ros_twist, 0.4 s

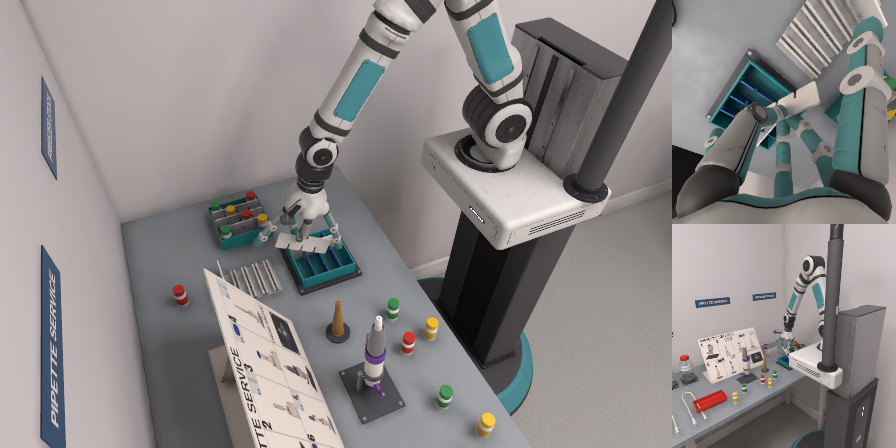R 504 -62 121, 21 -3 -98, -22 -98 -2, 1, tips 0 -7 146, 100 -33 140, 6 7 147, -7 7 148, -91 -30 145. Base. Camera 730 696 947, -27 -65 -71, -92 39 0

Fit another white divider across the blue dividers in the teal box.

twist: {linear: {x: -0.059, y: 0.006, z: -0.039}, angular: {x: 0.01, y: 0.91, z: 0.46}}
gripper: {position: 0.000}
thumb: {thumb_x: 0.000, thumb_y: 0.000, thumb_z: 0.000}
index: {index_x: 0.000, index_y: 0.000, index_z: 0.000}
middle: {middle_x: 0.000, middle_y: 0.000, middle_z: 0.000}
ring: {ring_x: 0.000, ring_y: 0.000, ring_z: 0.000}
little: {little_x: 0.000, little_y: 0.000, little_z: 0.000}
cmd_vel: {linear: {x: 0.000, y: 0.000}, angular: {z: 0.000}}
